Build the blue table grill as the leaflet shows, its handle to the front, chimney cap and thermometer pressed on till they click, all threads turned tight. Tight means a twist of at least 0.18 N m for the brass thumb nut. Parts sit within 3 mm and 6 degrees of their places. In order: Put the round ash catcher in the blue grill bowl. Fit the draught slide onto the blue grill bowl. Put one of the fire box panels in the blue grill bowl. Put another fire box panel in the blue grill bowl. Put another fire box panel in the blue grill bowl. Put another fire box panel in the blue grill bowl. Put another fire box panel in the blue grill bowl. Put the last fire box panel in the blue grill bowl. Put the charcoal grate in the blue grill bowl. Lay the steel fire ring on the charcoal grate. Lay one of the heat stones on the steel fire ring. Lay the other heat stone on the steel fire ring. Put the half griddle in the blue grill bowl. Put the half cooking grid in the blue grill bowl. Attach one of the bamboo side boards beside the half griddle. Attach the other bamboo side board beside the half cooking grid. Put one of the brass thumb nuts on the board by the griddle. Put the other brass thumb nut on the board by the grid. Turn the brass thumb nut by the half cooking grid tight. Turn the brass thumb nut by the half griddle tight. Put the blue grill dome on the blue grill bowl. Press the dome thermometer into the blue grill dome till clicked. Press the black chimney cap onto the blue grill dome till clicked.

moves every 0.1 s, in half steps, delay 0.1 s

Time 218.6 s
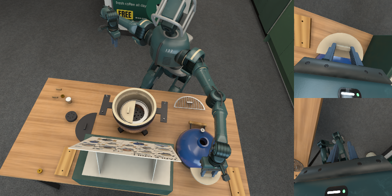C556 R453722509500600500441500581028e432701572 L594742302500597474400500499043e605700389

B515468562
B516466566
L498498499 B516466567
B516466568
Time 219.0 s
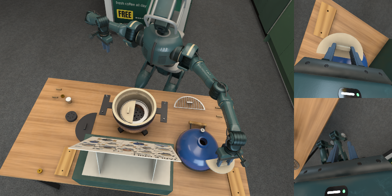C556 R439722491500600500425500567028e401701545 L620742319506597475403500477043e613700409

B516466567
B516467565
B514469560
B513472555
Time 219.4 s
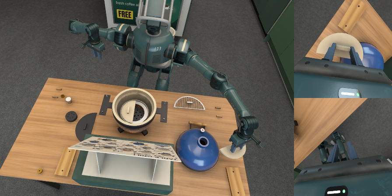C556 R430722474500600500415500552028e386701525 L639742337510597476408500460043e616700422

B511476548
B509479540
B506484530
B504489521
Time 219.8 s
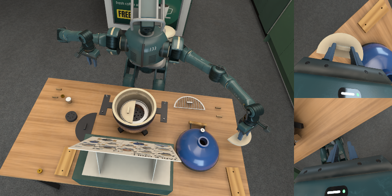C556 R425722459500600500408500539028e374701502 L653742355513597478415500447043e616700436

B503495511
hold
hold
hold
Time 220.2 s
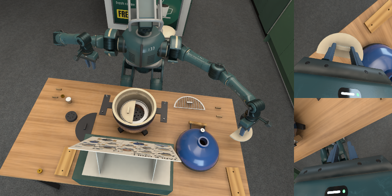C556 R424722455500600500406500535028e371701495 L656742360514597479418500443043e616700439

hold
hold
L485494502500498500500
L465490507500494500500
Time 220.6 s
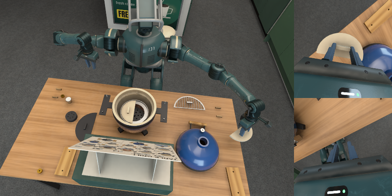C556 R424722455500600500406500535028e371701496 L655742360515597479418500443043e617700440

L441482513500490500500
L417478518499486502500
L399474521499484502500
L388472523501482503500
